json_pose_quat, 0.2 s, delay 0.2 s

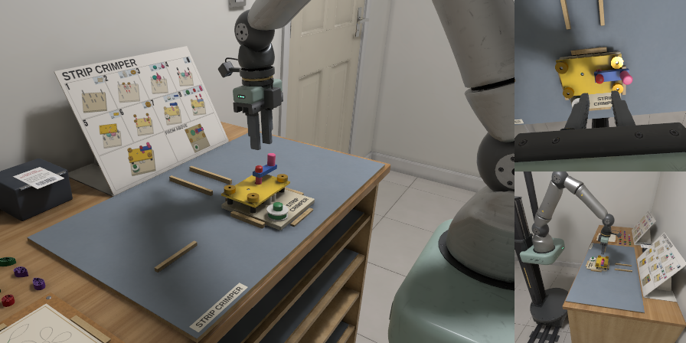R 512 -51 147, -9 -1 -100, -1 -100 1, 32. Base. Camera 23 670 486, 51 -74 -43, -82 -57 1
{"arm": {"position": [0.512, -0.051, 0.147], "rotation": [0.003, 0.999, -0.004, -0.044], "gripper": 0.032}, "base": [0.000, 0.000, 0.000]}

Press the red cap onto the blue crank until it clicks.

{"arm": {"position": [0.517, -0.050, 0.110], "rotation": [0.001, 1.000, 0.002, -0.002]}}
